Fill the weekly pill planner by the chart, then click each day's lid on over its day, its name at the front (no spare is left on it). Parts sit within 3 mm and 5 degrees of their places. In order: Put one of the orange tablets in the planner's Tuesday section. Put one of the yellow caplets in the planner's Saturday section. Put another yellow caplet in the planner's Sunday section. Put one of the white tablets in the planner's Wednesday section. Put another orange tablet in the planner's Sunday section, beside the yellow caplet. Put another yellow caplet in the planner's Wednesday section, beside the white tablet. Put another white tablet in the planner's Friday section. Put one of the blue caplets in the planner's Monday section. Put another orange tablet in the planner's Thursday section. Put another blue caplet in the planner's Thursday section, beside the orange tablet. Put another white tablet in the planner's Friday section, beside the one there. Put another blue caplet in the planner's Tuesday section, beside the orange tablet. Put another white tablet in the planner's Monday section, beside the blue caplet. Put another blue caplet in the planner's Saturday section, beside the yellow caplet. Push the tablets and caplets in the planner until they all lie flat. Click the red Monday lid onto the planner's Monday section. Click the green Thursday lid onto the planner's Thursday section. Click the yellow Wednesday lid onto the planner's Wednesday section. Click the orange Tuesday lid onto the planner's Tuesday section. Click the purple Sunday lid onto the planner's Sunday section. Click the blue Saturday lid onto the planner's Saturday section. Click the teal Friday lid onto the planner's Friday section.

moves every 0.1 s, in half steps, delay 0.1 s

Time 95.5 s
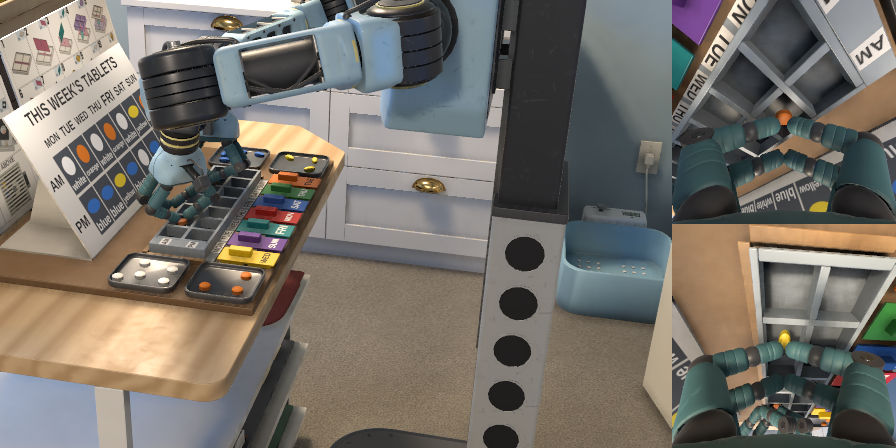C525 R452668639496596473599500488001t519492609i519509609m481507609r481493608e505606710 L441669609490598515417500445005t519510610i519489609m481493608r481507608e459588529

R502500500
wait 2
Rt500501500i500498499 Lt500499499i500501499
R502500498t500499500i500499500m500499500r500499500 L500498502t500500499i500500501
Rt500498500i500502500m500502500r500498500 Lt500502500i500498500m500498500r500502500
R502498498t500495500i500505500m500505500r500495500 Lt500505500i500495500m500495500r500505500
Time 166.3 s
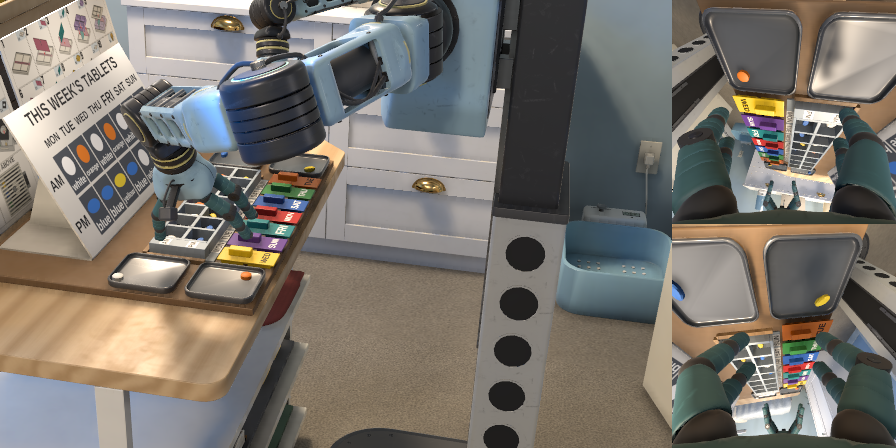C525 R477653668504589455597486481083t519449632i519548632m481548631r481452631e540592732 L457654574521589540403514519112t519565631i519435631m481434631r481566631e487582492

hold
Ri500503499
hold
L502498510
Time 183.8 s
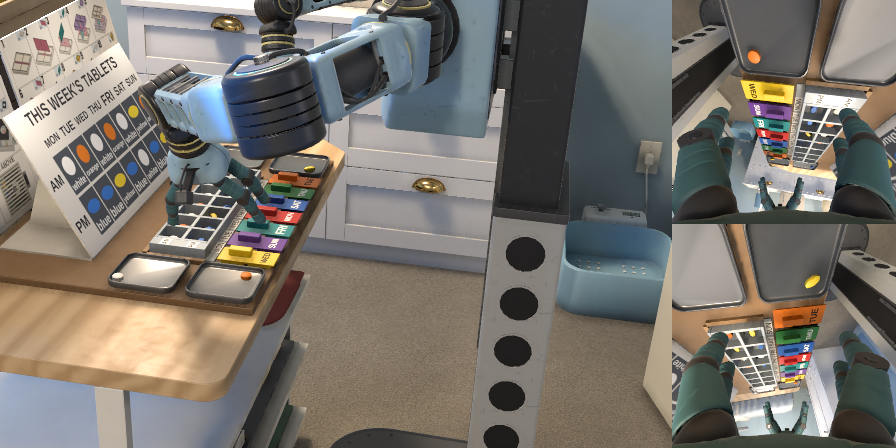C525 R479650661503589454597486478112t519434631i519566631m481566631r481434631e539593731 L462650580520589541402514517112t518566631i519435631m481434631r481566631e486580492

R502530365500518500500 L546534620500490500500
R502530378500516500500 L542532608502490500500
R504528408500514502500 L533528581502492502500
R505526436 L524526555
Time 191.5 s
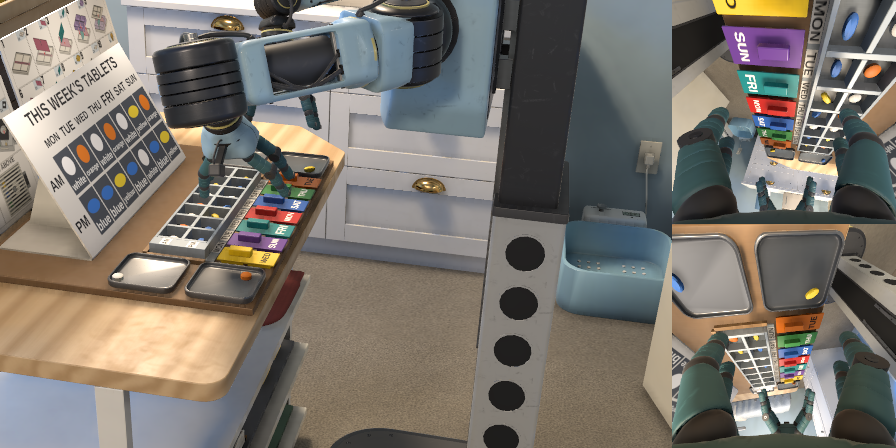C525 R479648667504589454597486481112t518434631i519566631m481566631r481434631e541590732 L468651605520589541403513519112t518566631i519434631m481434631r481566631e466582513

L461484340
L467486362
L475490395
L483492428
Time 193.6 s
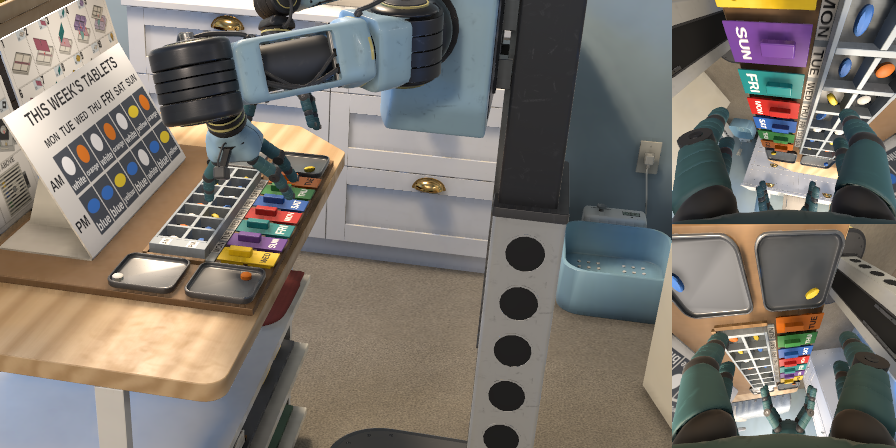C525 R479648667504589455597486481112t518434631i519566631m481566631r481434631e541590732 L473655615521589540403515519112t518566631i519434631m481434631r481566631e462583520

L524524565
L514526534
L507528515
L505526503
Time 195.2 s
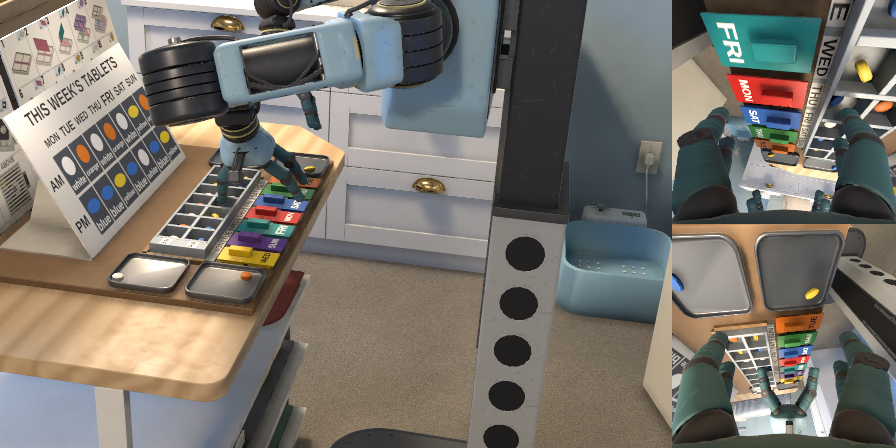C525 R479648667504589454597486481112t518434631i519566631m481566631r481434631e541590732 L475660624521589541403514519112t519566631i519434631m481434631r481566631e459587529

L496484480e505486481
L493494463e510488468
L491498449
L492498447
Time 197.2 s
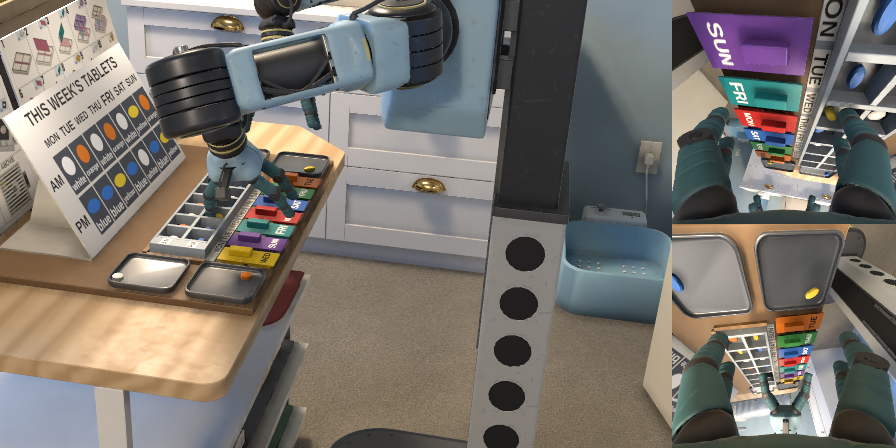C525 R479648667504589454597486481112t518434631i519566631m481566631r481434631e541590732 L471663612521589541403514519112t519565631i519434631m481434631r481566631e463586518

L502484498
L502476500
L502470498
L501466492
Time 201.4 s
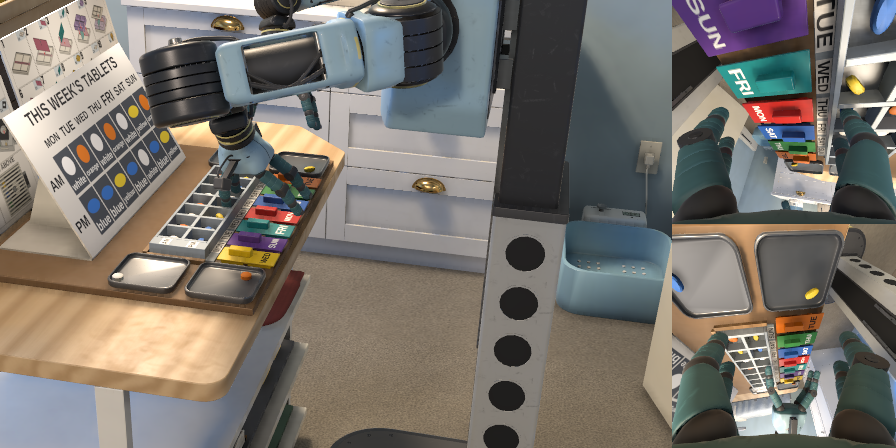C525 R479648667504589454597486481112t518434631i519566631m481566631r481434631e541590732 L476663618528589535409514539112t518566631i519434631m481434631r481566631e459587527

L503500530502458500500t500499500
L503500530500460500500
L501500530500460500500
L499498527500462500500e493500519
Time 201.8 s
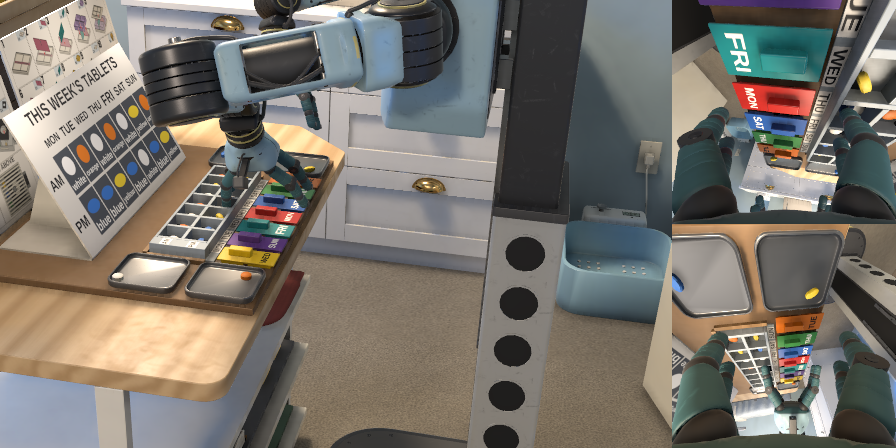C525 R479648667504589454597486481112t518434631i519566631m481566631r481434631e541590732 L476663623519589541402514517112t518566631i519434631m481434631r481566631e459587529

L496498521502462500500
L493500516502462500500
L492500512502464500500
L493500507500474500500
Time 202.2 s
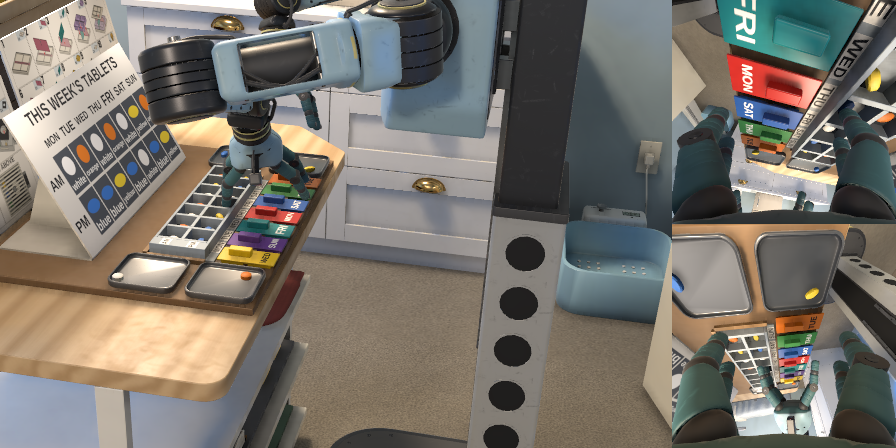C525 R479648667504589454597486481112t518434631i519566631m481566631r481434631e541590732 L476663627510589544401514496112t518566631i519434631m481434631r481566631e458588532

L497498505
L498492500t500500501
L500484500
L502474498
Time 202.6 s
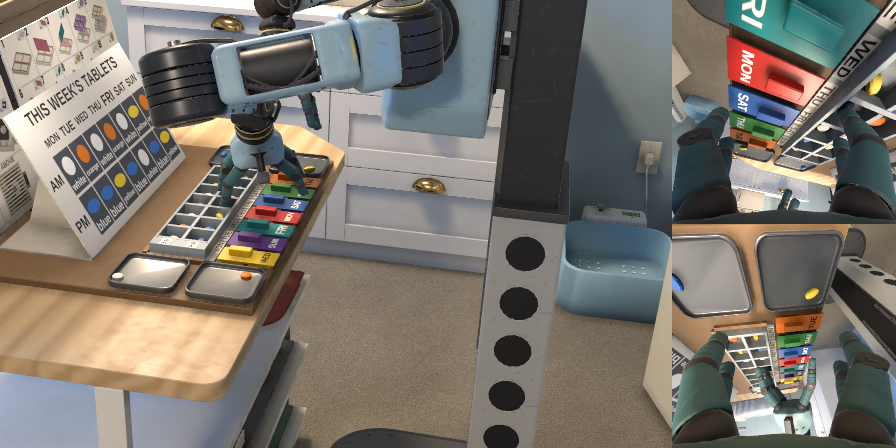C525 R479648667504589454597486481112t518434631i519566631m481566631r481434631e541590732 L474662629506589545402514485112t518566631i519434631m481434631r481566631e458589533

L502470498
L503476491500504500500t500500499
L503486483500510500500
L502494467500524500500
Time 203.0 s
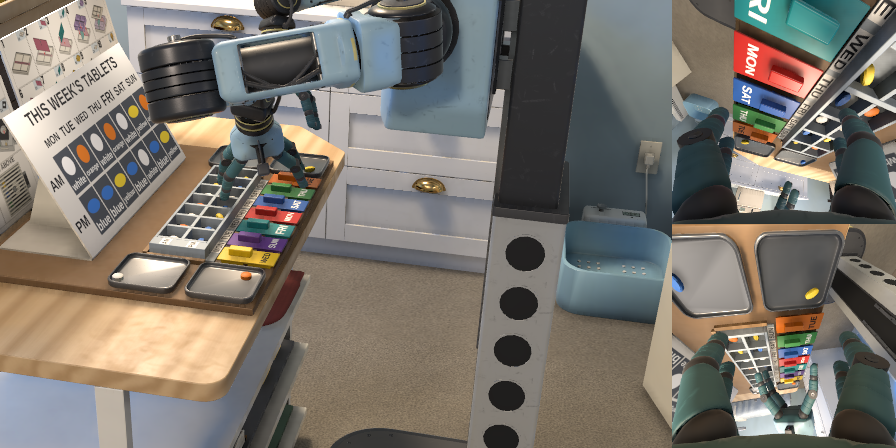C525 R479648667504589454597486481112t518434631i519566631m481566631r481434631e541590732 L474659628506589545402514485112t518566632i519434631m481434631r481566631e458587532

L501498451500536500500e511480459
L501500441500544500500e514478453
L501500437500546500500e516478452
L501498447500538500500
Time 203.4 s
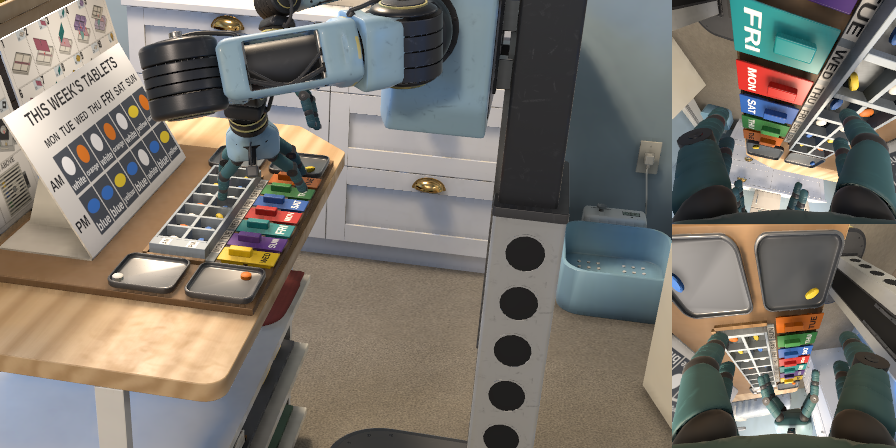C525 R479648667504589454597486481112t518434631i519566631m481566631r481434631e541590732 L475658622512589543401513500112t518566631i519434631m481434631r481566631e460585526

L501500461502528498500
L502508477
L502518487500508500500
L501522494
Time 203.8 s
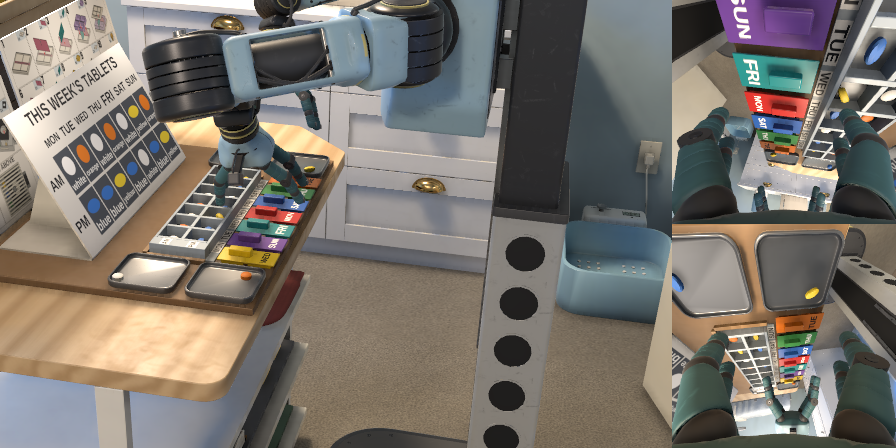C525 R479648667504589454597486481112t518434631i519566631m481566631r481434631e541590732 L475658615520589541403514518112t518566631i519434631m481434631r481566631e462583521

L502522498
hold
hold
hold
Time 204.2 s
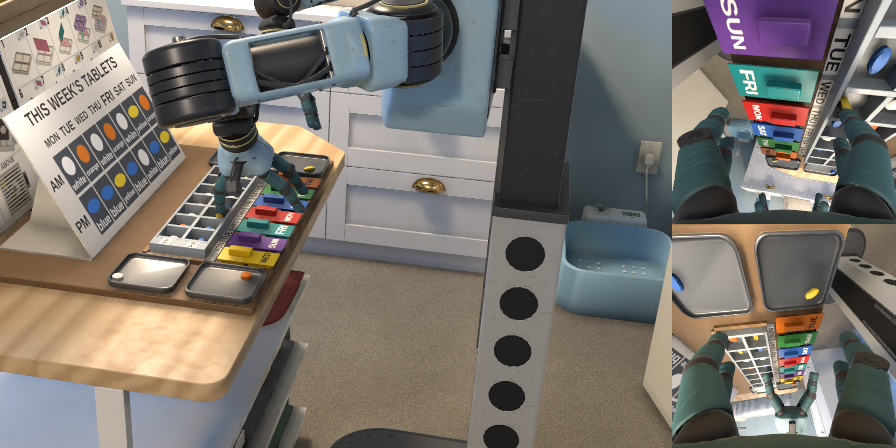C525 R479648667504589454597486481112t518434631i519566631m481566631r481434631e541590732 L475662615521589541403514519112t518566631i519434631m481434631r481566631e462585521

hold
L497500496
L495502495
L491502494
L491502494
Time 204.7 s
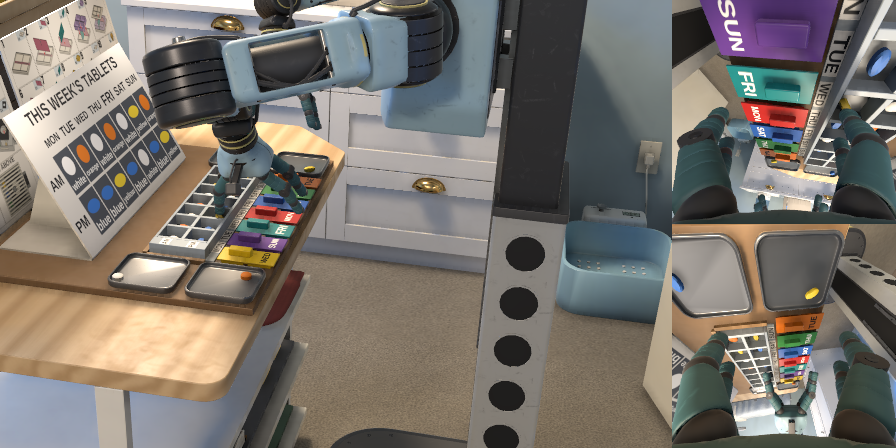C525 R479648667504589454597486481112t518434631i519566631m481566631r481434631e541590732 L474662614520589540403513519112t518566631i519434631m481434631r481566631e462585521

L491502494
L491502494
Lt501500501
hold
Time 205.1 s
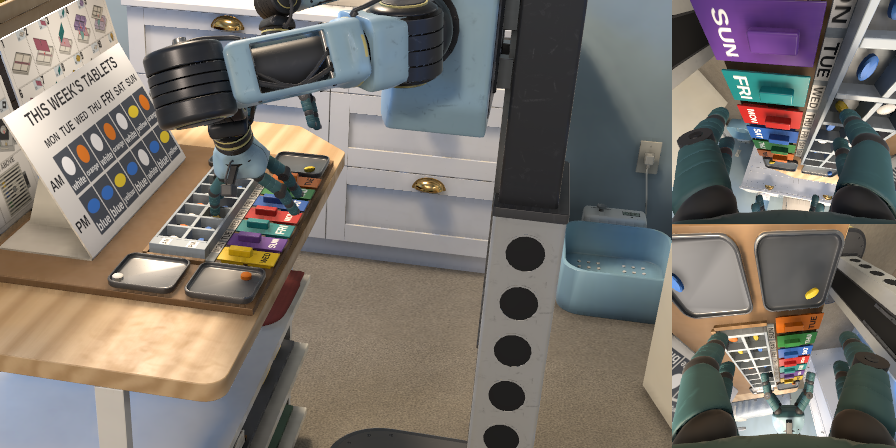C525 R479648667504589454597486481112t518434631i519566631m481566631r481434631e541590732 L473662614520589540403513519112t518566631i519434631m481434631r481566631e462585520

L500494498
L502486498
L502478498
L502470498
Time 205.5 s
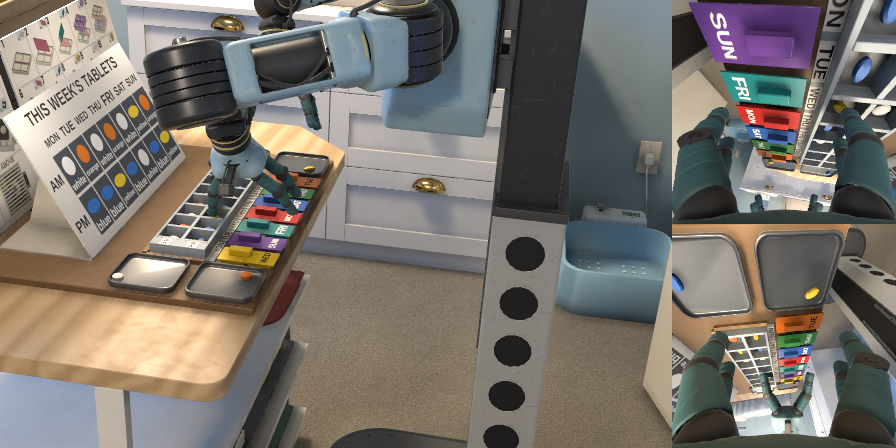C525 R479648667504589454597486481112t518434631i519566631m481566631r481434631e541590732 L472662613520589540403513519112t519567631i519434631m481434631r481566631e462585520

L501470494
L499470486
L494468465
L485464442
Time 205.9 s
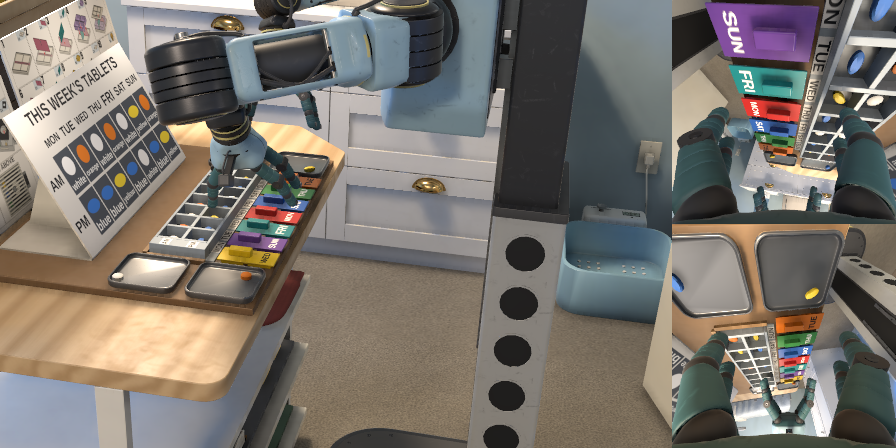C525 R479648667504589454597486481112t518434631i519566631m481566631r481434631e541590732 L472657613520589540403513519112t519566632i519434631m481434631r481566631e463583518

L476466411
L467470384
L462476367
L460478361
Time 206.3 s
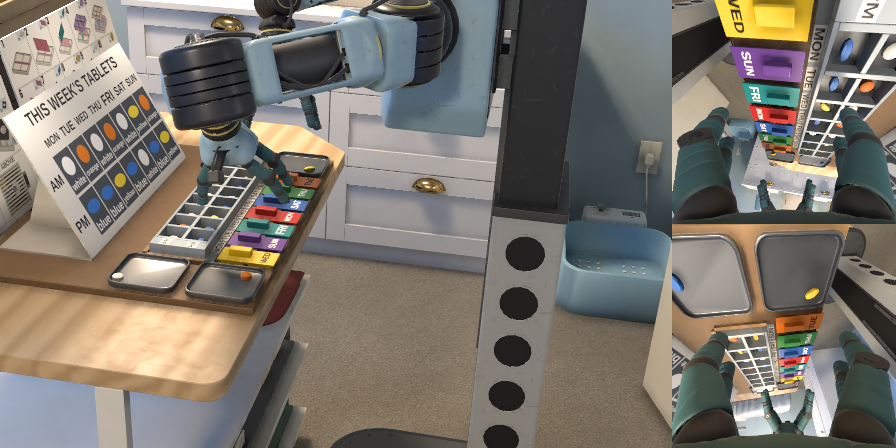C525 R479648667504589454597486481112t518434631i519566631m481566631r481434631e541590732 L468652599520589541403513519112t519566632i519434631m481434631r481566631e474580502

L465482372
L470486392
L477490419
L486492444
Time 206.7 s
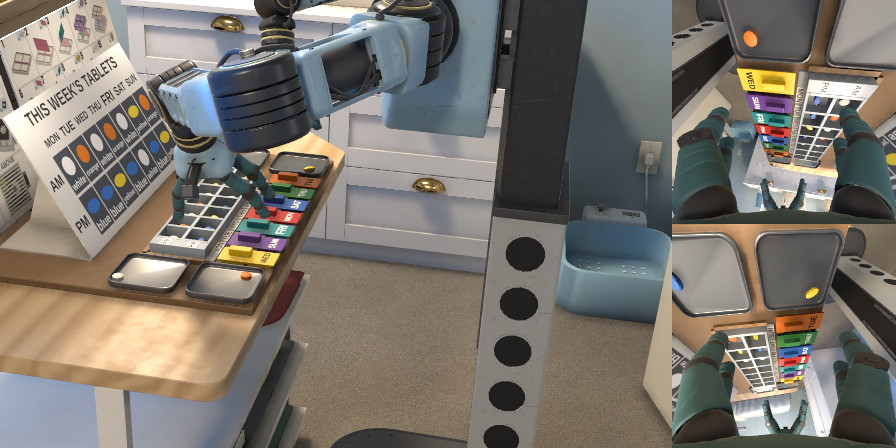C525 R479648667504589454597486481112t518434631i519566631m481566631r481434631e541590732 L462649581520589541403513519112t519566632i519434631m481434631r481566631e485580493

L492496467
hold
hold
hold
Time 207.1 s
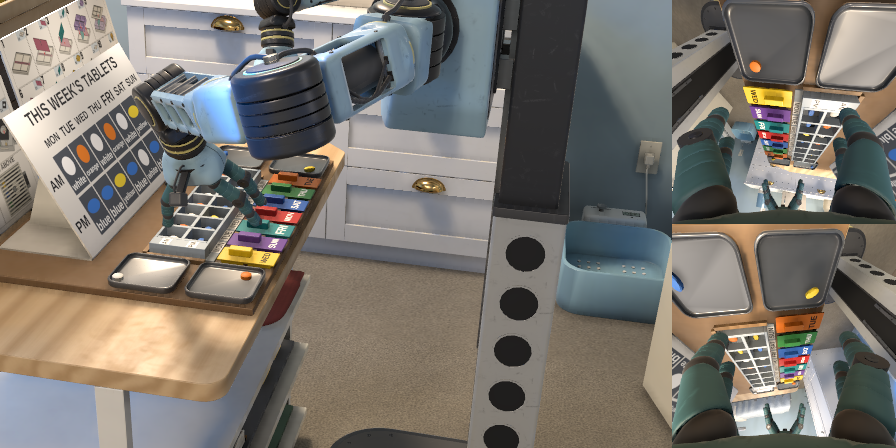C525 R479648667504589455597486481112t518434631i519566631m481566631r481434631e541590732 L460648574520589541403513519112t519566632i519434631m481434631r481566631e490580490

hold
L504500509500498500500
L509502525500496500500
L516506552500488500500e465496521
L523512579500480500500e449496534
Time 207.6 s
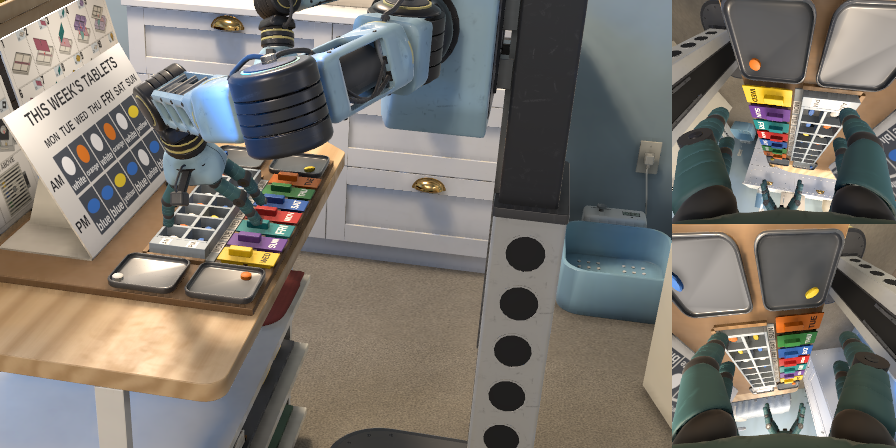C525 R479648667504589455597486481112t518434631i519566631m481566631r481434631e541590732 L461649576520589541403514518112t519566632i519434631m481434631r481566631e489580490

L530516610500470500500e428496552
L536520634500464500500e410502575
L539522649502460500500e399506596
L540522655502458500500
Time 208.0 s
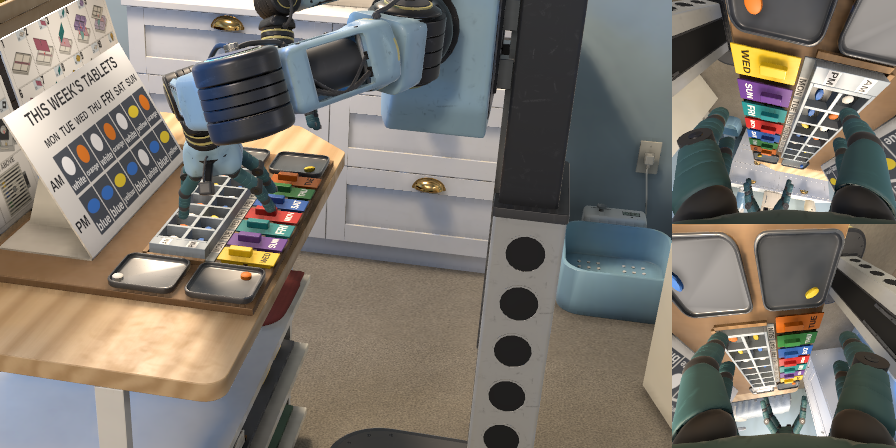C525 R479648667504589455597486481112t518434631i519566631m481566631r481434631e541590732 L465652596512590542401514500112t519566632i519434631m481434631r481566631e475580501

L538524643504460499500
L535524624504466501500
L527522591504476501500
L519522560504484501500
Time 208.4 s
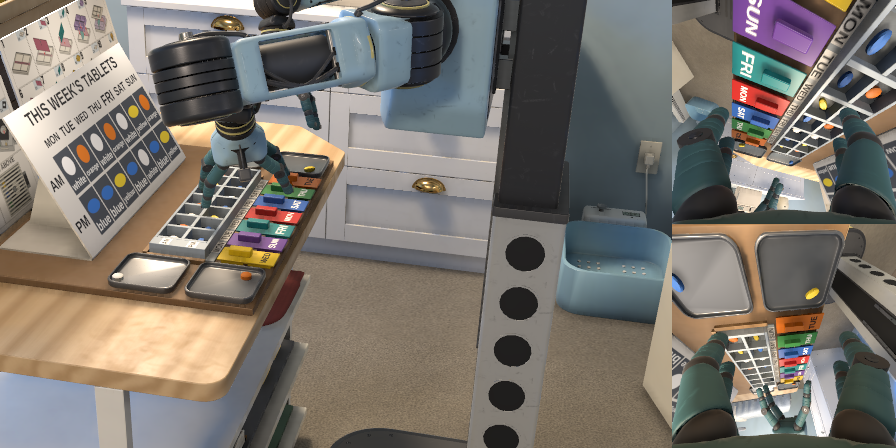C525 R479648667504589455597486481112t518434631i519566631m481566631r481434631e541590732 L469656614505590544403514483112t519566632i519434631m481434631r481566631e464582515

L510526531
L504532513e494518521
L503532504
L502526500500498500500
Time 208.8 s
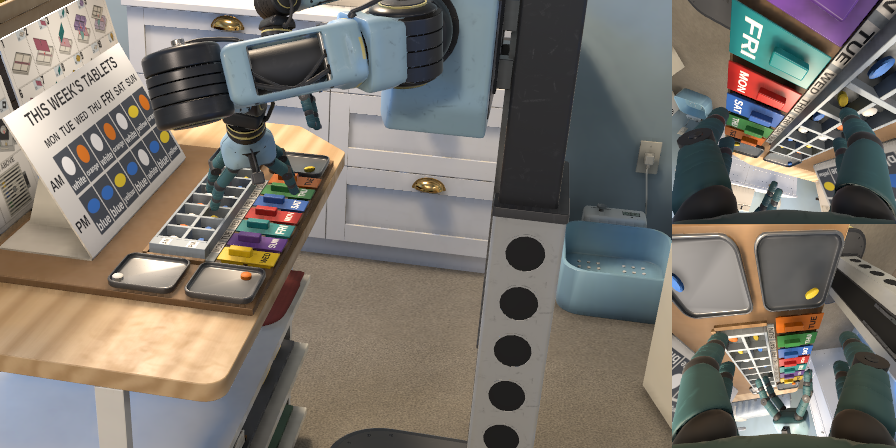C525 R479648667504589455597486481112t518434631i519566631m481566631r481434631e541590732 L471660620503589546403514478112t519566632i519434631m481434631r481566631e461586523

L502516500
L502506498500502500500
L506502489500514500500
L511500480500526500500t500500499
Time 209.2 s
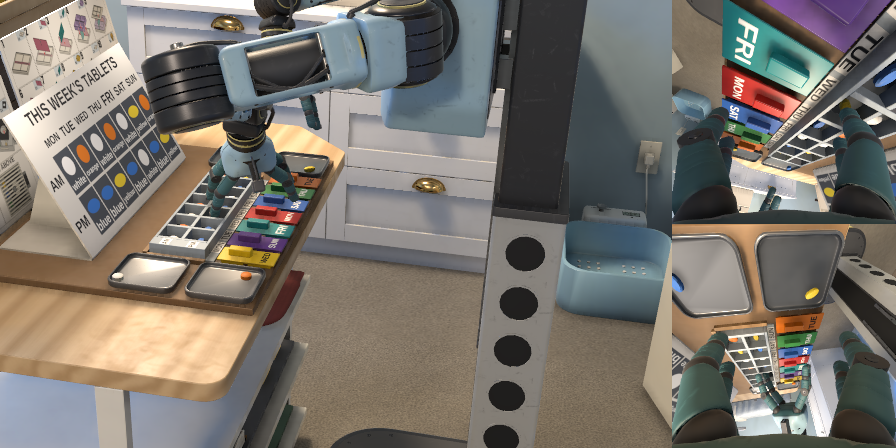C525 R479648667504589454597486481112t518434631i519566631m481566631r481434631e541590732 L471662620503589546403514478112t519566632i519434631m481434631r481566631e461587524

L513500473500536500500
L513500469500542500500
L507500472500542500500t499500500
L504500477500542500500e501484494
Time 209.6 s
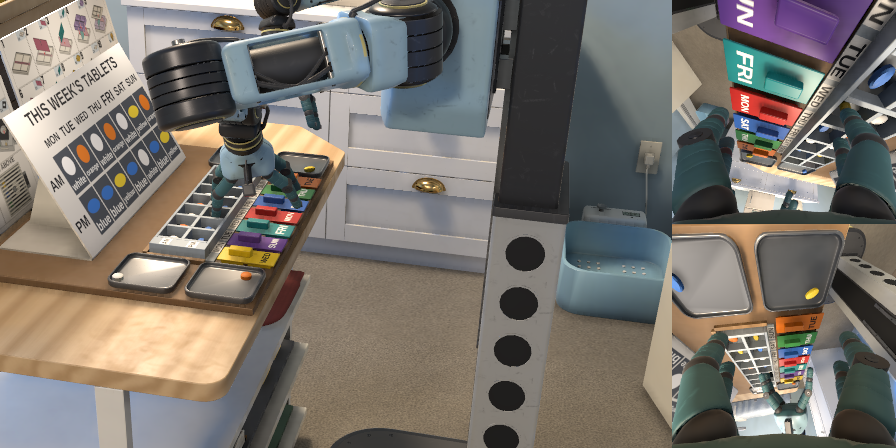C525 R479648667504589454597486481112t518434631i519566631m481566631r481434631e541590732 L473663616511589544401514496112t519566631i519434631m481434631r481566631e462585521

L499500482500542500500
L497500484500542500500
L495500485500544498500
L495498483500544498500t501499500
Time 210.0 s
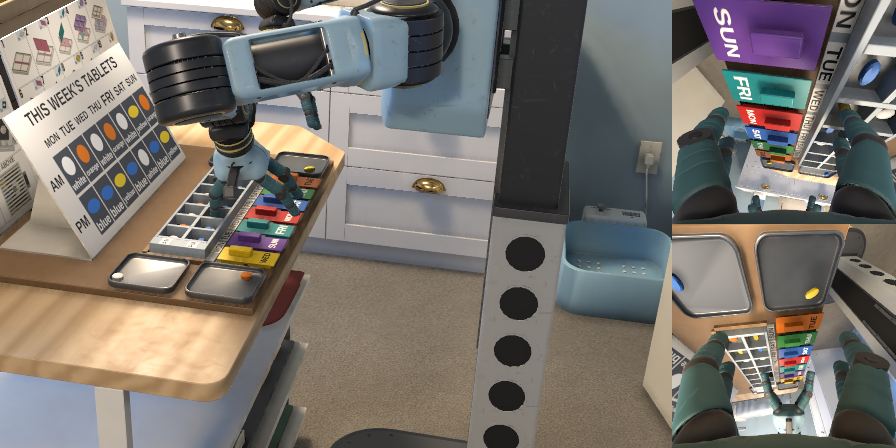C525 R479648667504589454597486481112t518434631i519566631m481566631r481434631e541590732 L473663613520589540403514519112t518566631i519434631m481434631r481566631e462584521

L496498478500544500500
L499498472502546500500
L500500467502548500500t500500501
L500500465500546500500
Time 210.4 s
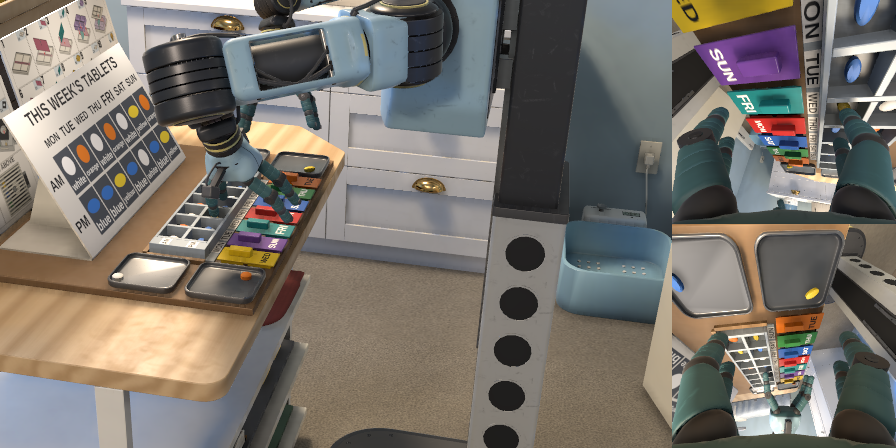C525 R479648667504589454597486481112t518434631i519566631m481566631r481434631e541590732 L472662610530589534410514542112t519566631i519434631m481434631r481566631e462584521

L500500476500534500500
L501498486
L501492494
L502486498
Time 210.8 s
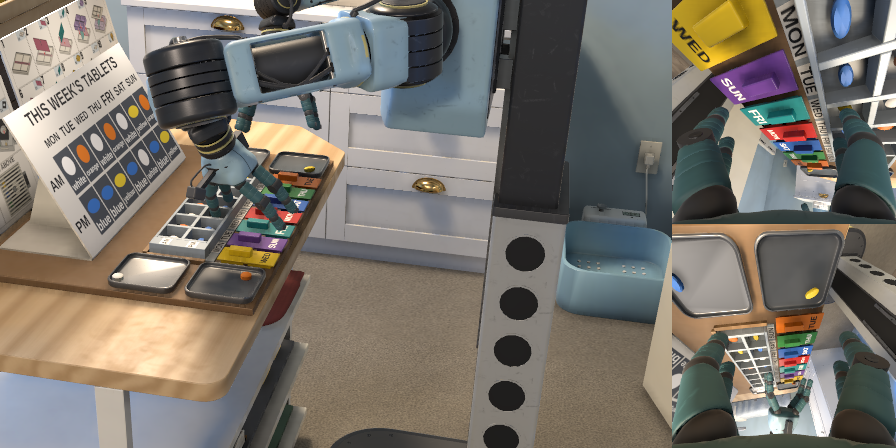C525 R479648667504589455597486481112t518434631i519566631m481566631r481434631e541590732 L472662606535589529419514557112t518566631i519434631m481434631r481566631e462584520

L505482503500490500500
L506482511500476500500t500500499
L510486523500456500500
L510492533500438500500e498486502
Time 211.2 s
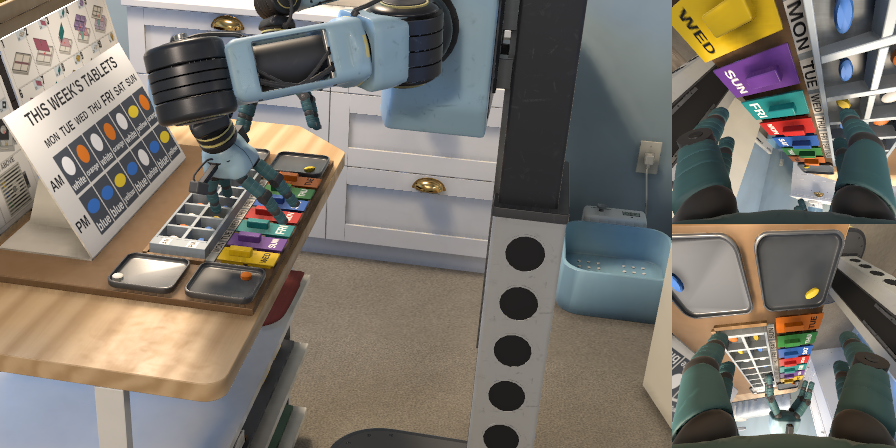C525 R479648667504589454597486481112t518434631i519566631m481566631r481434631e541590732 L472660607533589531415514552112t518566631i519434631m481434631r481566631e462583519

L509496539500426500500
L506498544500420500500
L502500544502418500500
L500500543502422500500
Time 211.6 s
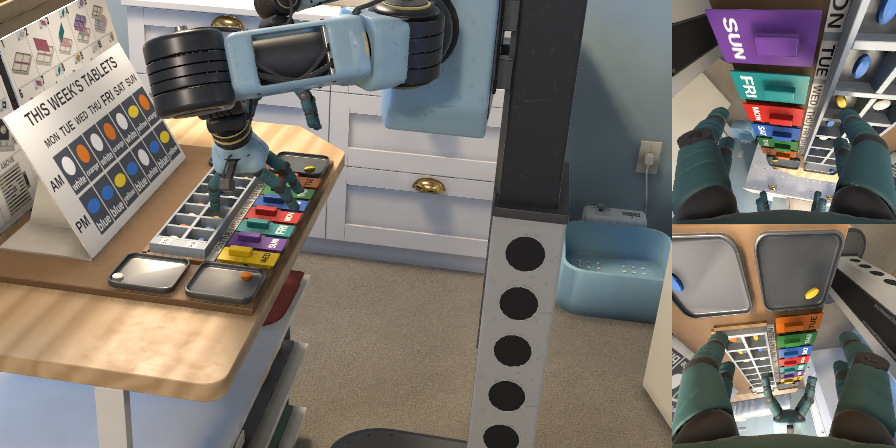C525 R479648667504589454597486481112t518434631i519566631m481566631r481434631e541590732 L473660613519589540402514516112t518566631i519434631m481434631r481566631e462581520

L496502535502434500500
L496502525502450500500
L497506515502468500500
L499510506
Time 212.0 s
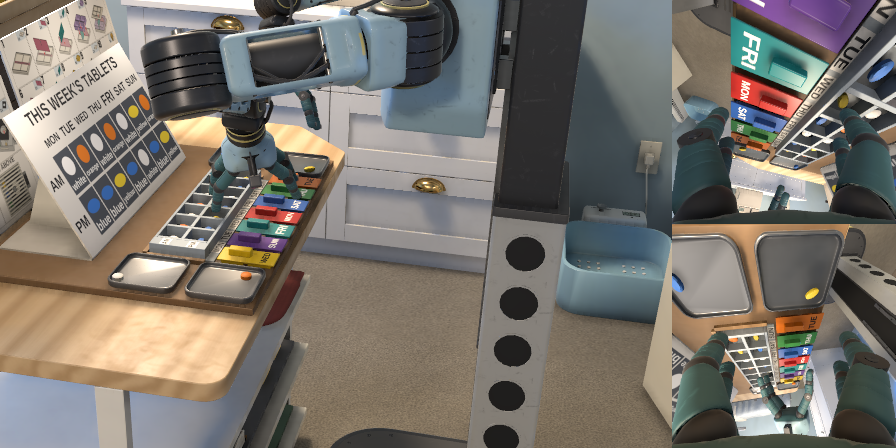C525 R479648667504589455597486481112t518434631i519566631m481566631r481434631e541590732 L472660619505589545403514482112t518566631i519434631m481434631r481566631e461583523

L500512502
L502514498
L502510498
L502506498
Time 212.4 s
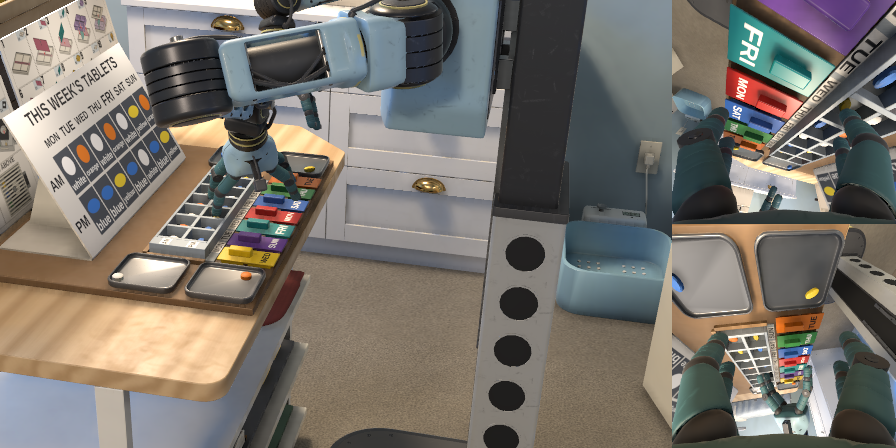C525 R479648667504589454597486481112t518434631i519566631m481566631r481434631e541590732 L472662620502589546404514477112t518566631i519434631m481434631r481566631e461585524

hold
hold
hold
L503500495500512500500t500500501
L505500493500522500500e498486500
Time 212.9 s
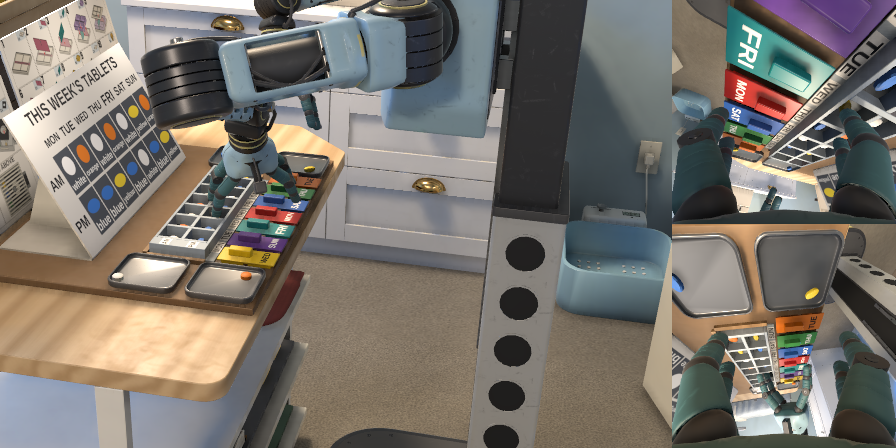C525 R479648667504589454597486481112t518434631i519566631m481566631r481434631e541590732 L472663619502589546404514478112t518566631i519434631m481434631r481566631e461586524

L504500489500532500500
L504500487500536500500
L505500481500542500500
L505500473500546500500
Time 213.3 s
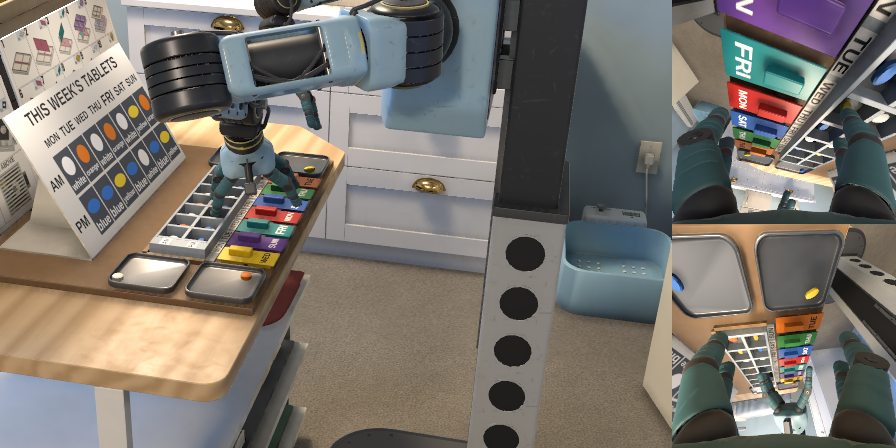C525 R479648667504589454597486481112t518434631i519566631m481566631r481434631e541590732 L472663618510589545401514494112t518566631i519434631m481434631r481566631e460584524

L508500464500548500500
L507500460500550498500t501500500e507488481
L505498458500550498500e507492482
L501498461500550498500e506496487
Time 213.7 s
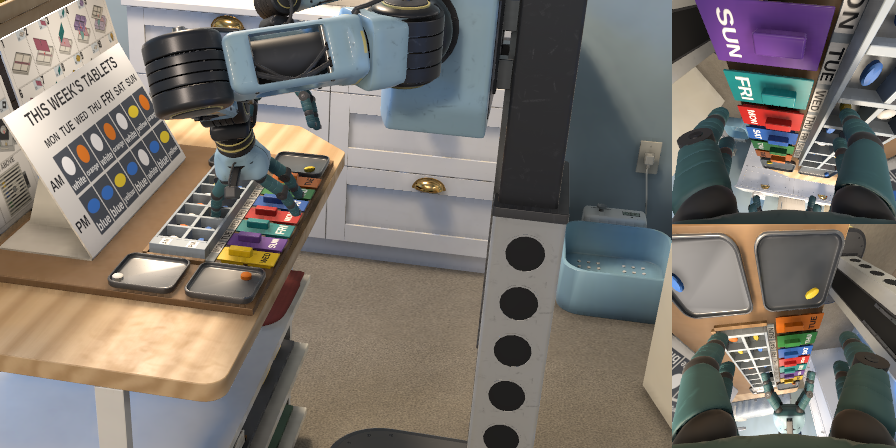C525 R479648667504589454597486481112t518434631i519566631m481566631r481434631e541590732 L473663613521589540403514519112t519566631i519434631m481434631r481566631e461582521

L499500470500548500500t500499499e502502498
L496500476500546500500e499506504
L493500483500546500500e496506509
L491500485500542498500e494508513
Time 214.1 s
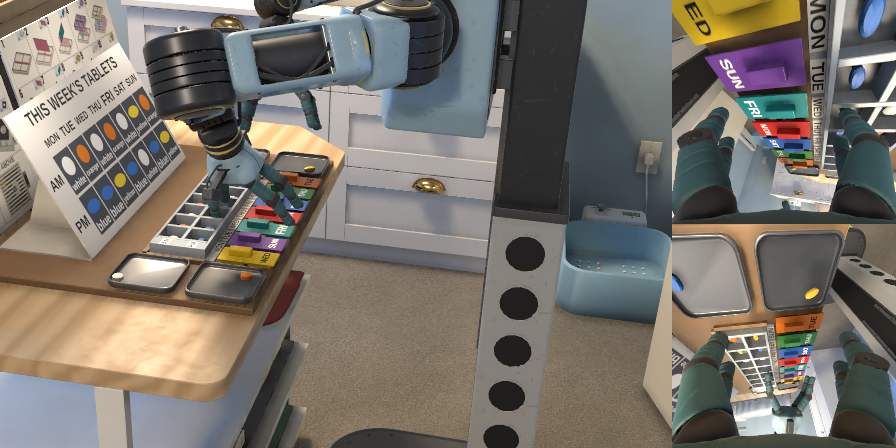C525 R479648667504589454597486481112t518434631i519566631m481566631r481434631e541590732 L473663608530589534411514543112t519565631i519434631m481434631r481566631e462581520

L494500491500532498500e494506513
L497498494e496500509
L501492496500508500500t500501501
L502484498
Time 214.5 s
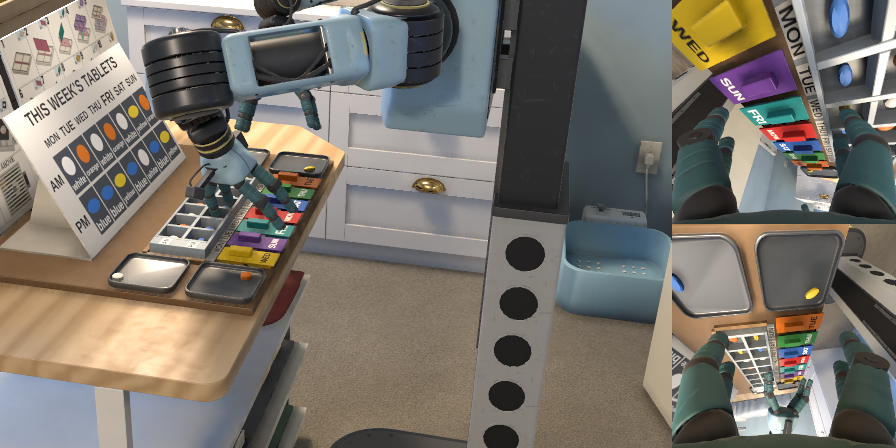C525 R479648667504589455597486481112t518434631i519566631m481566631r481434631e541590732 L472662606536589528419515557112t519565630i519434631m481434631r481566631e461582521

L502476498
L502470498
L501468494500498500500
L500470488500494500500
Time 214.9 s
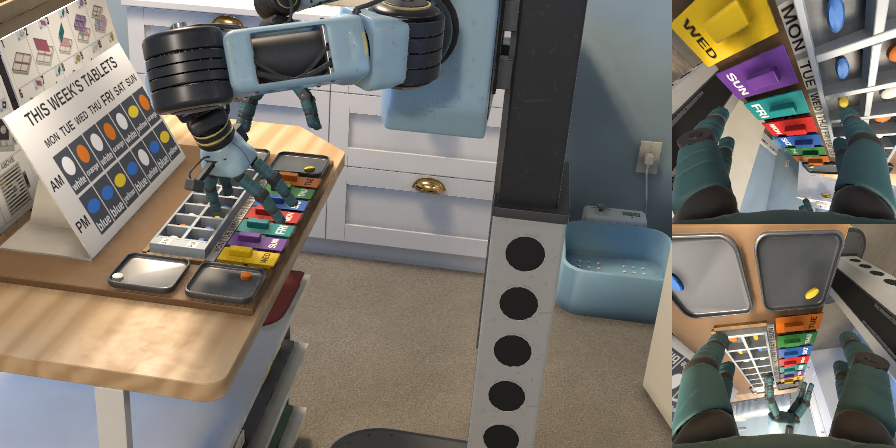C525 R479648667504589454597486481112t518434631i519566631m481566631r481434631e541590732 L472659606536589528420514558112t519566631i519434631m481434631r481566631e461581521

L495466472500488500500
L489464453500482500500
L478466425500472500500
L470472404500464500500
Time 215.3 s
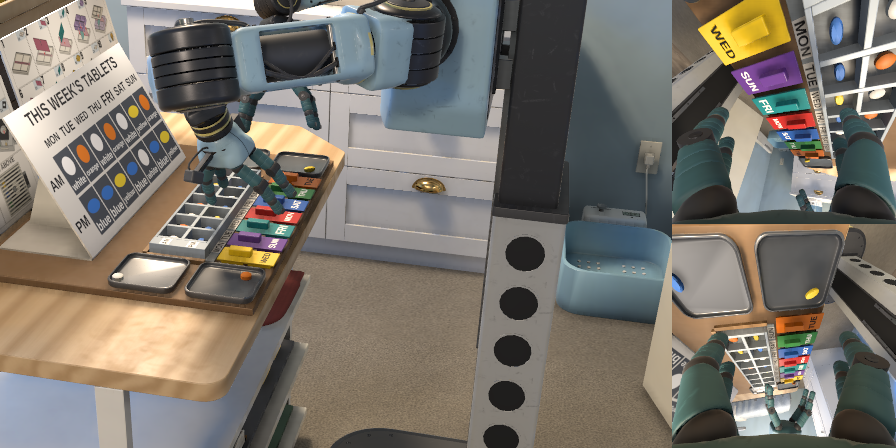C525 R479648667504589454597486481112t518434631i519566631m481566631r481434631e541590732 L471654602534589530416514552112t519566631i519434631m481434631r481566631e464578516

L464476389500458500500
L461480385500456500500
L465482395500460500500
L469486410500468498500
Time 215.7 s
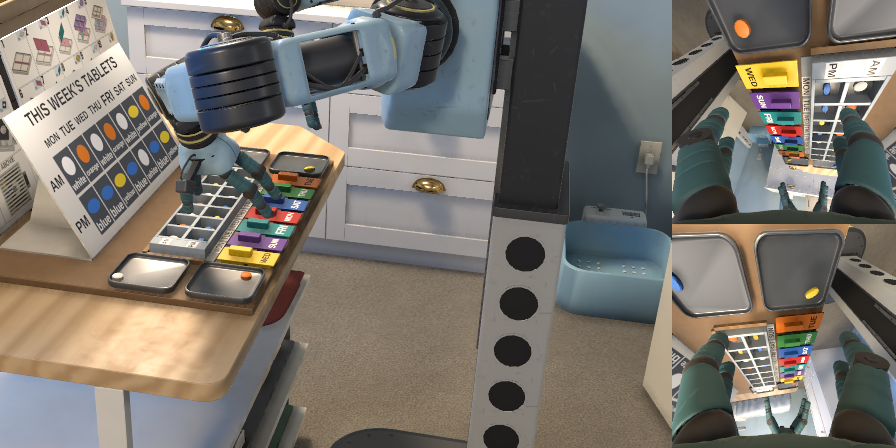C525 R479648667504589454597486481112t518434631i519566631m481566631r481434631e541590732 L465650585526589538406514532112t519566631i519434631m481434631r481566631e477577499

L476490433500476498500
L483494452
L491496473498492500500
hold
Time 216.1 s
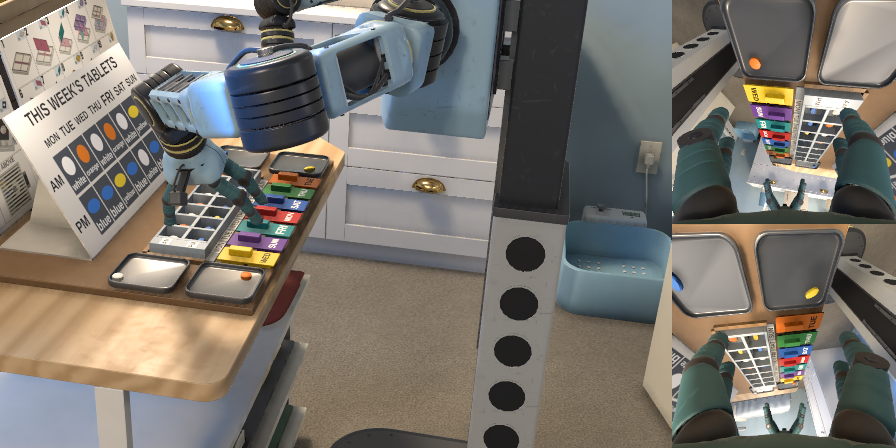C525 R479648667504589455597486481112t518434631i519566631m481566631r481434631e541590732 L461648575522589541403514520112t519566631i519434631m481434631r481566631e488578491

hold
L502500498
hold
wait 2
L504500509
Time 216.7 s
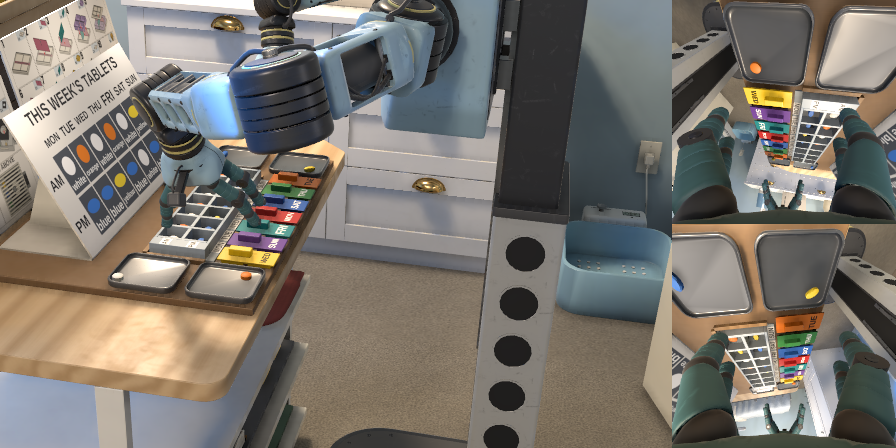C525 R479648667504589455597486481112t518434631i519566631m481566631r481434631e541590732 L460648574521589541403514519112t519566631i519434631m481434631r481566631e489578490

L508502521
L516506544500498500500e469494520
L524512567500496500500e452490535
L534516596500492500500
